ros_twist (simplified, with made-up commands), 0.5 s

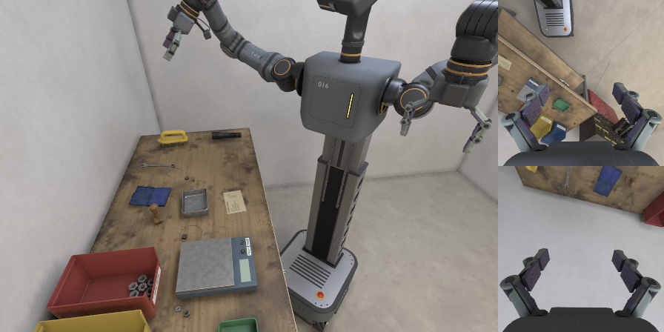R 373 -518 548, 44 -44 -78, 59 80 -12, 106. L 308 302 458, 0 0 -100, 0 100 0, 106. Camera 935 306 766, -62 -52 -59, -63 78 -3

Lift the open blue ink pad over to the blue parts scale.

right_twist: {linear: {x: 0.000, y: 0.000, z: 0.000}, angular: {x: 0.00, y: 0.00, z: 0.00}}
right_gripper: {position: 0.106}
left_twist: {linear: {x: 0.031, y: 0.015, z: -0.001}, angular: {x: -0.13, y: -0.09, z: 0.02}}
left_gripper: {position: 0.106}
